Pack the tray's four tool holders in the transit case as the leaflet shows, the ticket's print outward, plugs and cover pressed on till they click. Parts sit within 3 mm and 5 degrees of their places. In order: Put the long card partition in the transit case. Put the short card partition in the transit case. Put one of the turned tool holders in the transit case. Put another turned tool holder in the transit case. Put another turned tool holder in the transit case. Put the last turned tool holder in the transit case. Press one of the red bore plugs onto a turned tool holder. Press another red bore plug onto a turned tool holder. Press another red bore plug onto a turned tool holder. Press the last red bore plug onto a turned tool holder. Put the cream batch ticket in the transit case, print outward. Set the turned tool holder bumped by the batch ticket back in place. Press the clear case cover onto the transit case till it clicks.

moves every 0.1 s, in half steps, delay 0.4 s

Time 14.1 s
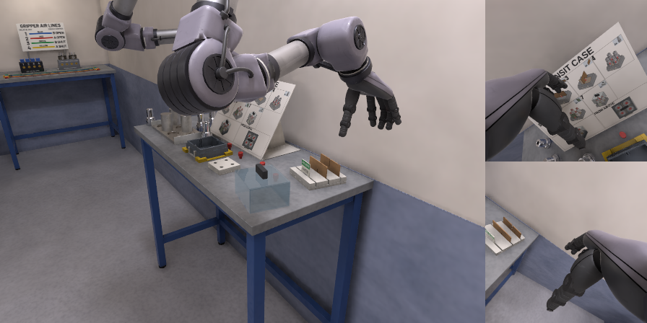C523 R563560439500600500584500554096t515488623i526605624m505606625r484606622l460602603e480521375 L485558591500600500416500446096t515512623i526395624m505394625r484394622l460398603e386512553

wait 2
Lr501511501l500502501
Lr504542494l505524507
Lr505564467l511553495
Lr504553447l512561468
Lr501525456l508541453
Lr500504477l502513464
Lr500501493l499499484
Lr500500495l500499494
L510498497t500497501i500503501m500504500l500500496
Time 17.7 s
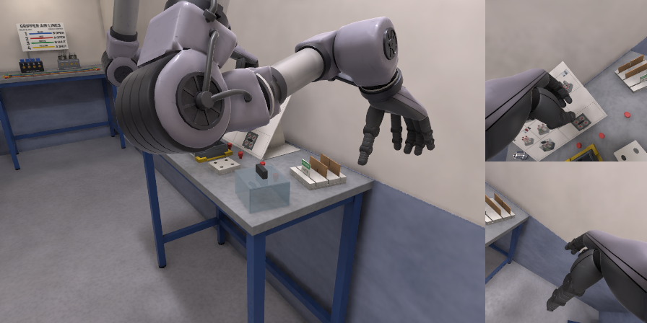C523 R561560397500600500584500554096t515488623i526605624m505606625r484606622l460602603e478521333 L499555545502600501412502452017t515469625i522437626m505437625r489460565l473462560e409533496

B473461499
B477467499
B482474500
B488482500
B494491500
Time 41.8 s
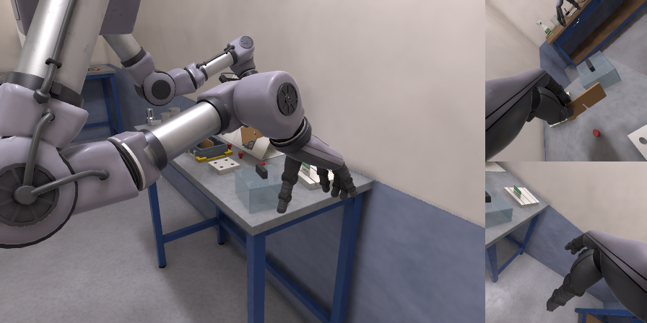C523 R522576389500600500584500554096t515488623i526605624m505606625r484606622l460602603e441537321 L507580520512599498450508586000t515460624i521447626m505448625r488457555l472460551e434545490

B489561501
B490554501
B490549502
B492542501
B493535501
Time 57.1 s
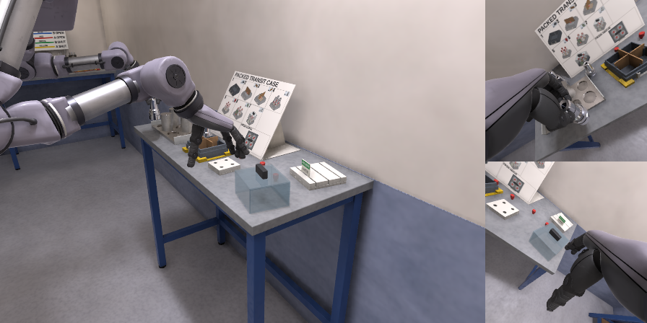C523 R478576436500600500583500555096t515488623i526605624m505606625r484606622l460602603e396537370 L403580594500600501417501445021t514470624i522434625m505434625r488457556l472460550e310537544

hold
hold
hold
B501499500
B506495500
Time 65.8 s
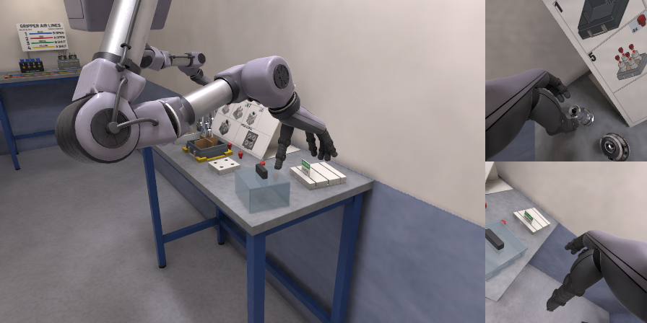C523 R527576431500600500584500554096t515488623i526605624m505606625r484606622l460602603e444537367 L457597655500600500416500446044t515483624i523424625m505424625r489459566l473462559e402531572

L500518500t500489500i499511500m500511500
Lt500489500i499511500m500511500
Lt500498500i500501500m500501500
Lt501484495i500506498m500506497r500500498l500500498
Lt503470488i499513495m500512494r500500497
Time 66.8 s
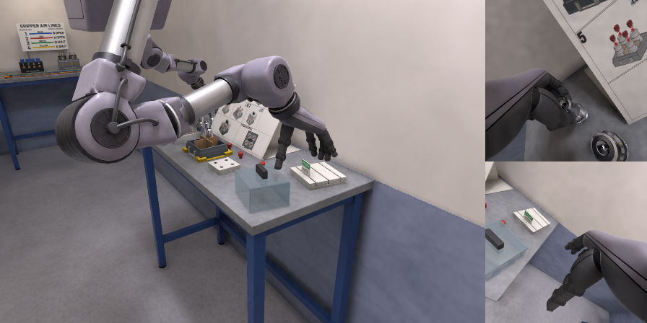C523 R527576431500600500584500554096t515488623i526605624m505606625r484606622l460602603e444537367 L457606654500600500416500446022t515471624i522433625m505433625r489459564l473462558e408530572

L500494500t503475491i499514496l500500498
L500476496r500499497l500499498
L499452489500502500500l500499498
L494428478500504500500
L495414466500506500500t504473490i499515495m500515494r500499498l500499498
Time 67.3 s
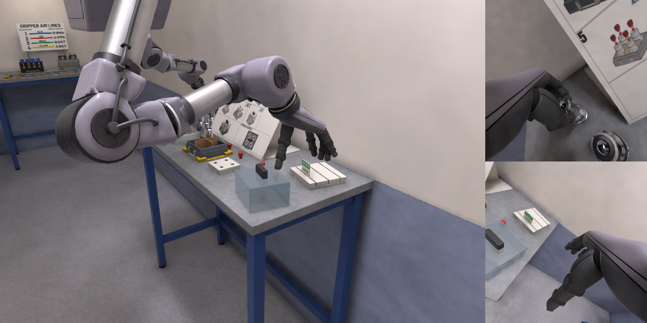C523 R527576431500600500584500554096t515488623i526605624m505606625r484606622l460602603e444537367 L457606655500600500416500446022t515471624i522434625m505433625r489459559l473462555e408530572

L493414456500506500500t504469487i499517494m500517493
L494420448500508500500t505466485i498519493m500518492r500499499l500499499
L493440435497512499500t505464484m500519492
L493466423497514499500
L495482406497514499500
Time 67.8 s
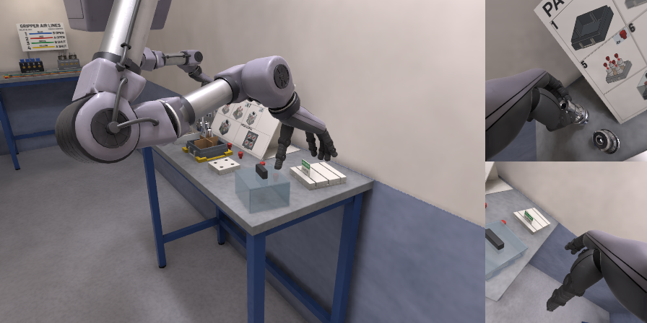C523 R527576431500600500584500554096t515488623i526605624m505606625r484606622l460602603e444537367 L456590649500600501415500448022t515471624i522434625m505434625r488458556l472461552e393532570

L498490400497516499500
L502494398497516499500
L504496399499516498500
L507496395499518498500
L510496397497518499500
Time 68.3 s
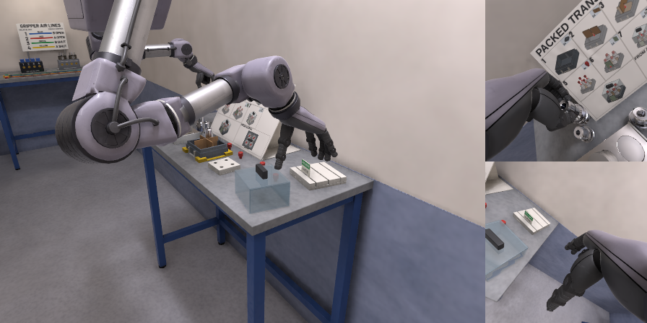C523 R527576431500600500584500554096t515488623i526605624m505606625r484606622l460602603e444537367 L454579628499600501409500458021t515471624i522435625m505434625r488457556l472460551e371526568

L517496401498516501500
L521496400498516501500
L524498401497518499500
L526500400499518498500
L531504402500516500500
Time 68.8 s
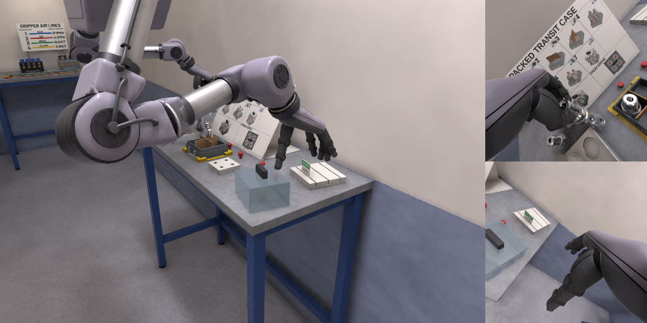C523 R527576431500600500584500554096t515488623i526605624m505606625r484606622l460602603e444537367 L456578601500600501404500472021t515471624i522435625m505434625r488457556l472460551e359524561

L535510404498516501500
L532522419498514501500
L525534439500512500500
L517542461
L511544475498504501500
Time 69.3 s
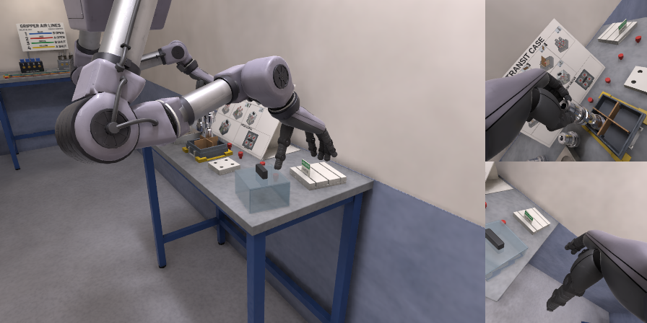C523 R527576431500600500584500554096t515488623i526605624m505606625r484606622l460602603e444537367 L462578577500600501401500486021t515471624i522435625m505434625r488457556l472460551e365541540

L505528488
hold
hold
hold
L501504502
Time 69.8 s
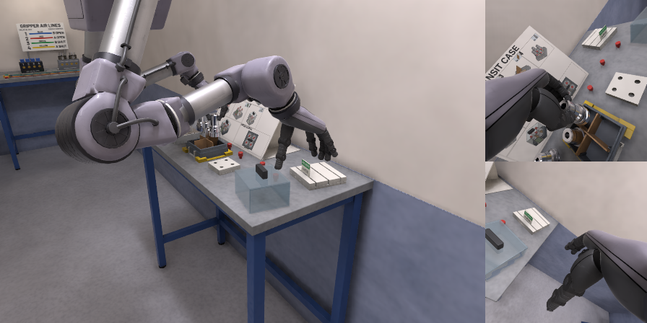C523 R527576431500600500584500554096t515488623i526605624m505606625r484606622l460602603e444537367 L468588562500600500400500495021t515471624i522435625m505434625r488457556l472460551e379552516

L502512503
L501522502502500499500
L500532500
L500544500
L500552500
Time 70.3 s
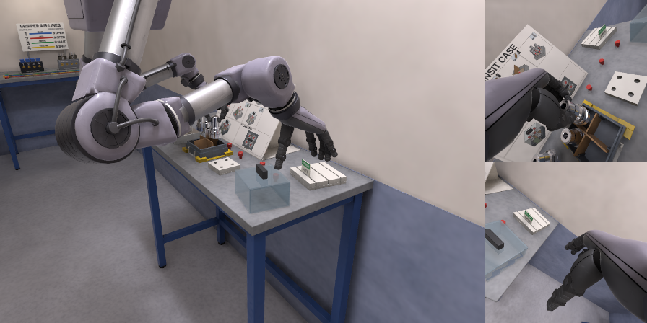C523 R527576431500600500584500554096t515488623i526605624m505606625r484606622l460602603e444537367 L468589562500600500400500495021t515471624i522435625m505434625r488457556l472460551e380553515

L500546500
L500536500
L500524500
L500516500
L500508500
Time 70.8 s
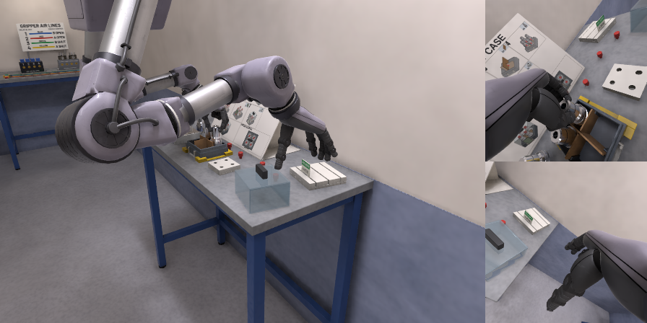C523 R527576431500600500584500554096t515488623i526605624m505606625r484606622l460602603e444537367 L468600562500600501400500495021t515471624i522435625m505434625r488457556l472460551e381553513

hold
hold
L500498500
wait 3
L500500500t503477492i499512496m500512495
Lt500496499i500502499m500502499
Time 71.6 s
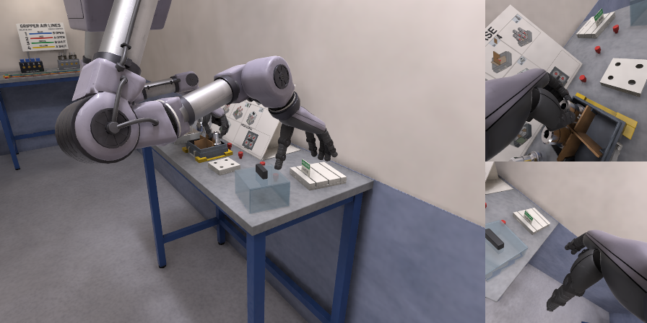C523 R527576431500600500584500554096t515488623i526605624m505606625r484606622l460602603e444537367 L468605562500600501400500495022t515471624i522434625m505434625r488457556l472460551e382553512

Lt500501500i500499500m500499500
hold
Lt500500499i500499500m500499500
Lt500500499
Lt500503500i500496500m500496500
Lt500506500i501494500m500495500r500502504l500501503
Lt500505501i500496500r500501505l501502505
Lt500502501i500499500m500499500r500501505l501502506
L500492500m500501500r500501506l500501505
L498472501t500499500i500501500r500501505
L497456506r500501504l500500502
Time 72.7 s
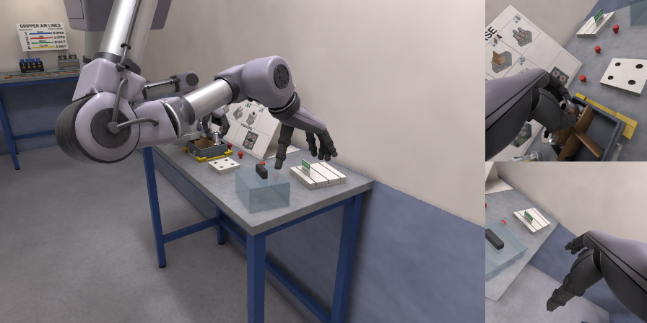C523 R527576431500600500584500554096t515488623i526605624m505606625r484606622l460602603e444537367 L468605562500600501400500495032t515476624i523429625m505429625r488458556l472460552e382553512

L495448515
L490452531t500503500i500497500m500498500l500500501
L483464556t500505500i500495500m500495500
L476478576
L472488588m500497500
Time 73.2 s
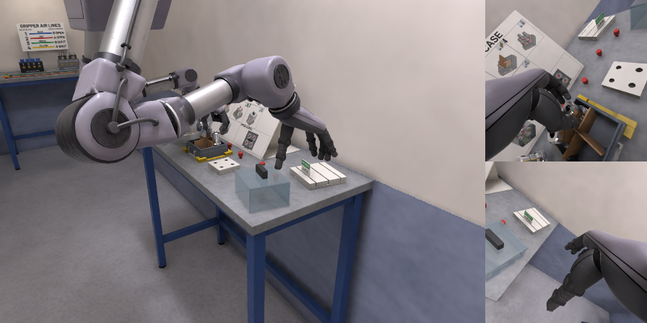C523 R527576431500600500584500554096t515488623i526605624m505606625r484606622l460602603e444537367 L468600562500600501400500495034t515478625i523428625m505428625r489460565l473462559e380553513

L471494595
L469498598
L469500598
L469502596
L470502597
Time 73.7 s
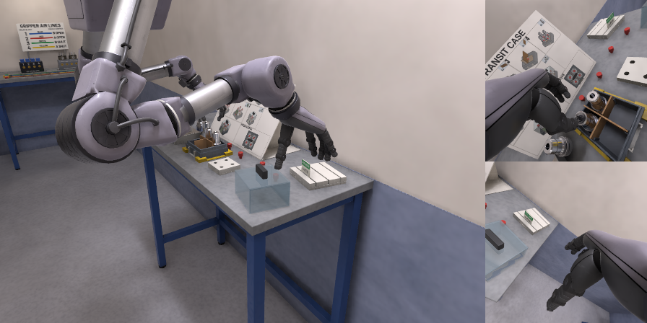C523 R527576431500600500584500554096t515488623i526605624m505606625r484606622l460602603e444537367 L463592578500600501400500495044t515482624i523424625m505424625r489460566l473462559e370545535

L472502596
L470502597
L469502598
L469502596
L472506588
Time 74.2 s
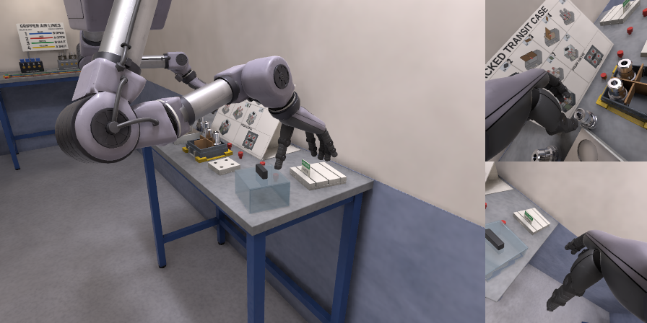C523 R527576431500600500584500554096t515488623i526605624m505606625r484606622l460602603e444537367 L455592604500600500400500495044t515483624i523423625m505424625r489460566l473462559e365531558

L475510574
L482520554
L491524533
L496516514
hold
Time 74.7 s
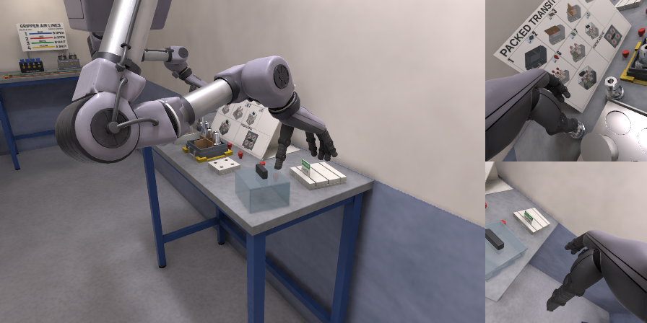C523 R527576431500600500584500554096t515488623i526605624m505606625r484606622l460602603e444537367 L447593629500600500400500495044t515483624i523423625m505424625r489460566l473462559e373525569

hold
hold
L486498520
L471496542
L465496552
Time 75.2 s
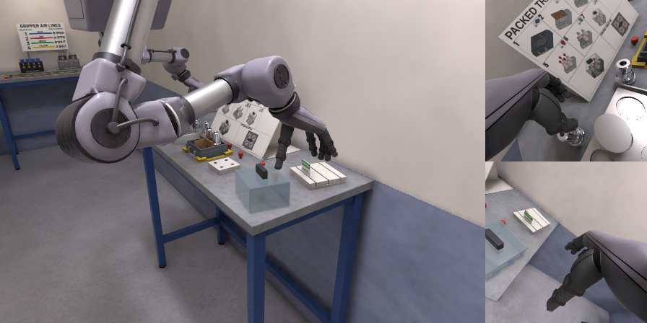C523 R527576431500600500584500554096t515488623i526605624m505606625r484606622l460602603e444537367 L445596637500600500400500495044t515483624i523423625m505424625r489460566l473462559e381526572

L468502548
L481504527
hold
hold
L500500500
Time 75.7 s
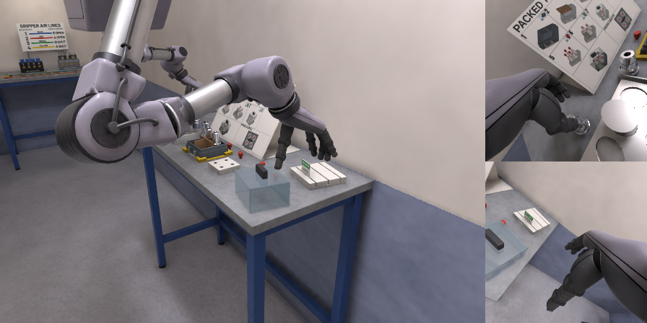C523 R527576431500600500584500554096t515488623i526605624m505606625r484606622l460602603e444537367 L440596645500600501400500495044t515483624i523423625m505424625r489460566l473462559e384524575

hold
L500510500
L499522498
L501532497
L500536500t500497500i500501500m500502500
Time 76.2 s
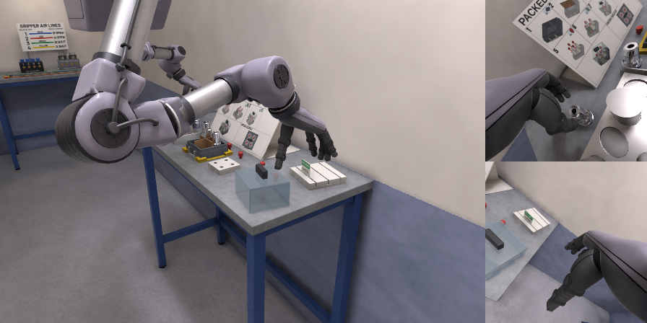C523 R527576431500600500584500554096t515488623i526605624m505606625r484606622l460602603e444537367 L437596648500600501400500495044t515483624i523423625m505424625r489460566l473462559e388523577

L500534500t500494500i500505500m500506500
L500528500t500491500i499508500m500509500
L500518500t500489500i499511500m500511500
Lt500489500i499511500m500511500
Lt500499499i500501500m500502499
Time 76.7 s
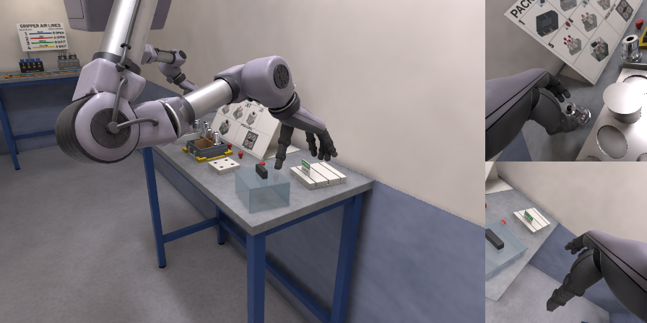C523 R527576431500600500584500554096t515488623i526605624m505606625r484606622l460602603e444537367 L437601648500600501400500495044t515483624i523423625m505424625r489460566l473462559e393524577

L497500499498500501500t501485495i500505498m500506496r500500499l500500498
Lt503470488i499511495m500513493r500500497
Lt504464484i499516494m500517492l500500497
Lt504466485r500500497
Lt503472489i499514496m500517494r500500497l500500498
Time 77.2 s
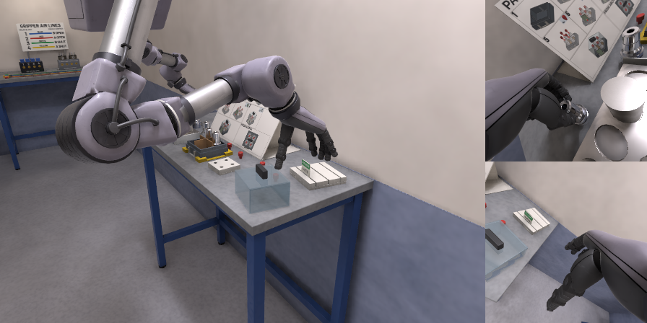C523 R527576431500600500584500554096t515488623i526605624m505606625r484606622l460602603e444537367 L438606648500600501400500495025t515474625i522434626m505434627r489460566l473462559e398523578

Lt502477492i499512497m500515495l500500498
Lr500500497l500500498
L500496500m500515494r500499497l500500498
L502474496
L505448493500502500500t503475491r500499498l500499498
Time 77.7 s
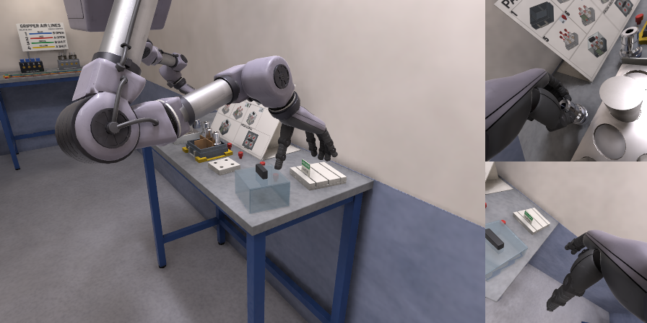C523 R527576431500600500584500554096t515488623i526605624m505606625r484606622l460602603e444537367 L437606648500600500400500495021t515470623i522434625m505433625r489460562l473462556e399523578

L512424477502506499500
L522410458500510500500t503472489i499513496m500516493r500499498l500499498
L528412440500512500500t504468487i499515495m500518492
L531422434499512498500t504465484i499517494m500520491r500499499l500499499
L532444422499516498500
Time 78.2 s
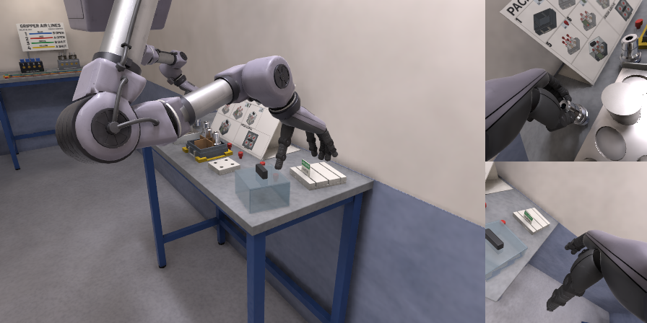C523 R527576431500600500584500554096t515488623i526605624m505606625r484606622l460602603e444537367 L438601647500600500400500495022t515471624i522434625m505433625r488459558l473462553e391524577

L532466410497518499500r500499500l500499499
L531484402497518499500
L527490395499520498500
L521496391499522498500
L516498392499522498500
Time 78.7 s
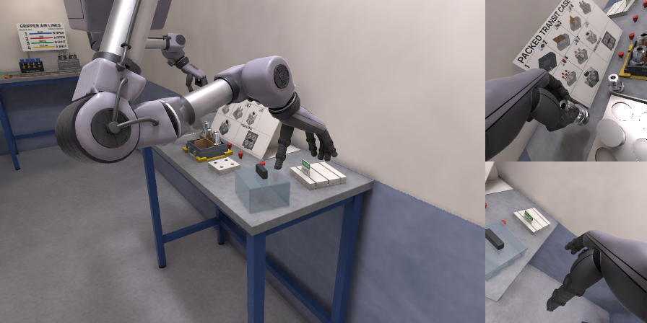C523 R527576431500600500584500554096t515488623i526605624m505606625r484606622l460602603e444537367 L445581631499600501400499506021t515470624i522434625m505433625r488458556l472461551e369515575

L512498392499520498500
L506498389497520499500
L498502388497520499500
L494506393500520500500
L489516405500518500500
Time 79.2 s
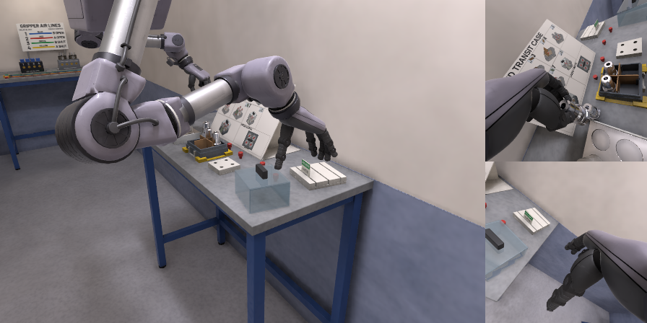C523 R527576431500600500584500554096t515488623i526605624m505606625r484606622l460602603e444537367 L451579603500600501403499524021t515470624i522434625m505433625r488457556l472460551e359512572

L490528423497514499500
L492540449497510499500
L495544471
L498528488500502500500
hold
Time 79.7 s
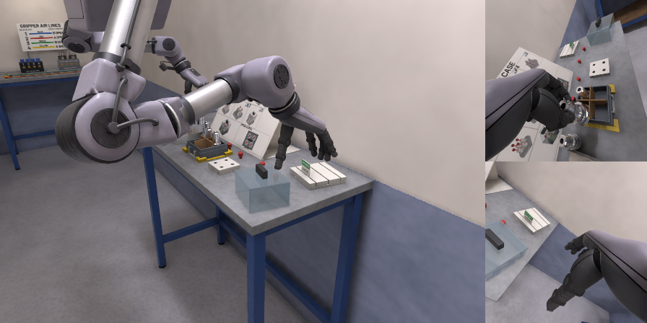C523 R527576431500600500584500554096t515488623i526605624m505606625r484606622l460602603e444537367 L450580575500600501409499541021t515470624i522434625m505433625r488457556l472460551e353516563

L501500502
hold
hold
L502504499
L501512497
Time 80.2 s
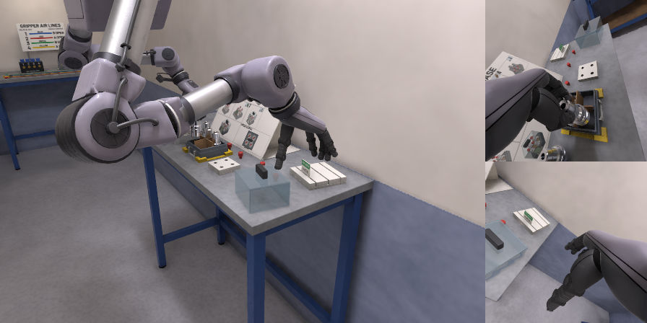C523 R527576431500600500584500554096t515488623i526605624m505606625r484606622l460602603e444537367 L449588567500600500411500545021t515470624i522434625m505433625r488457556l472460551e354527551

L501522497
L500532500
L501544502
L500550500
L500546500
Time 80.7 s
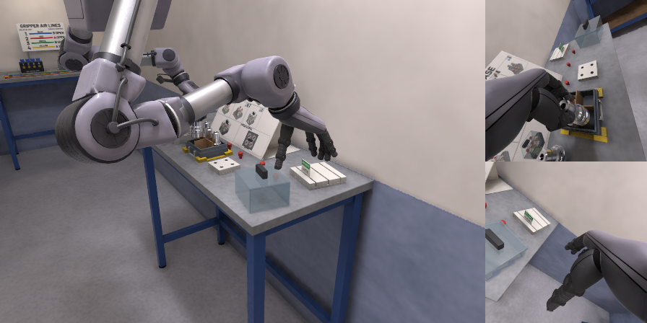C523 R527576431500600500584500554096t515488623i526605624m505606625r484606622l460602603e444537367 L449590567500600500411500546021t515470624i522434625m505433625r488457556l472460551e355529549

L500536500
L500524500
L500516500
L500506500
L500502500
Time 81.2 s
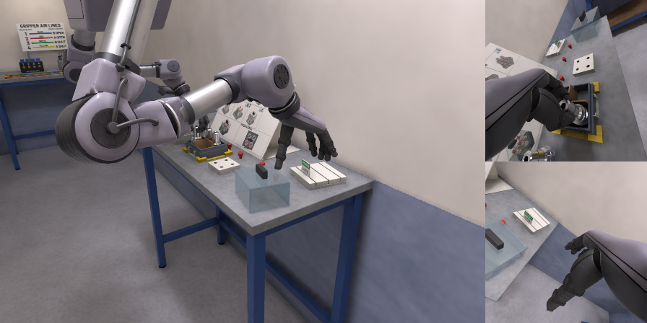C523 R527576431500600500584500554096t515488623i526605624m505606625r484606622l460602603e444537367 L449601566500600500411500545021t515470624i522434625m505433625r488457556l472460551e360538541

L500502500t505466485m500521490
hold
L500498500
hold
hold
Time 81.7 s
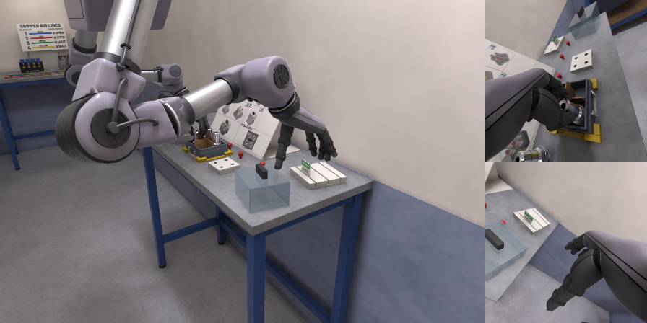C523 R527576431500600500584500554096t515488623i526605624m505606625r484606622l460602603e444537367 L449605566500600500411500546021t515470624i522434625m505433625r488457556l472460551e361540539

hold
L502500499t504471488i499515495m500517492
Lt501487496i500506498m500508497
L500500500t500501500i500499500m500500501
Lm500499500
Li500499500m500499500
